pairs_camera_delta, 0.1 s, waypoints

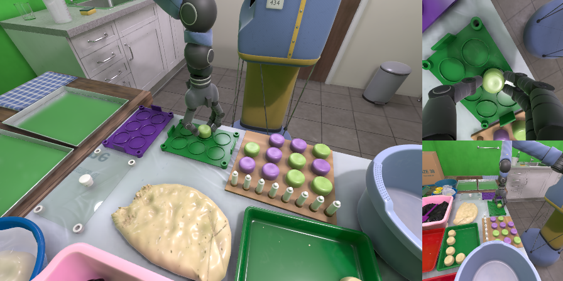R -27 -45 702, 2 70 72, 85 -38 35, 41, tips 0 -32 176, 15 31 178, -15 32 178. Camera 520, -2 -69 -72

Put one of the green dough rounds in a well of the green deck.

position x=+0 y=+3 z=+3 rotation rx=+0.2 ry=+0.4 rz=+0.2 grip=-14 thumb thumb_x=+0 thumb_y=+3 thumb_z=-1 index index_x=+0 index_y=-3 index_z=-1 middle middle_x=+0 middle_y=-4 middle_z=-1
